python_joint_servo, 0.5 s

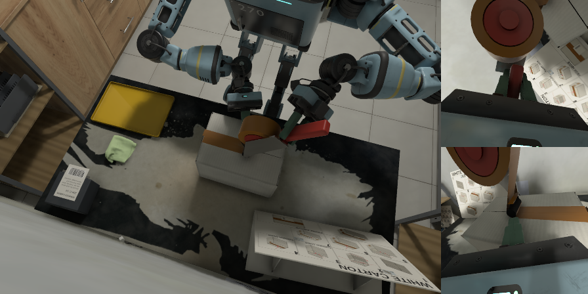R joints 88 15 -97 116 -15 -75 86, 484 94 917, 85 46 -25, 48 -88 0, 0. L joints 94 64 -62 137 30 -64 -72, 539 219 1078, 90 -23 -37, -7 76 -65, 22. Torso joints 411. Base. Camera 883 200 1727, -35 -18 -92, -41 91 -2
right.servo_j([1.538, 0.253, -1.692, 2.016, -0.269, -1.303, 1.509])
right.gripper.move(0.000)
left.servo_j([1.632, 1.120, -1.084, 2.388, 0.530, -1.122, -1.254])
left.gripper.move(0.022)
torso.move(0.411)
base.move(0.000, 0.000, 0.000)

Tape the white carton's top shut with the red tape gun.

right.servo_j([1.535, 0.252, -1.695, 2.005, -0.241, -1.299, 1.505])
left.servo_j([1.472, 1.430, -1.053, 2.344, 0.521, -0.703, -1.182])
left.gripper.move(0.000)
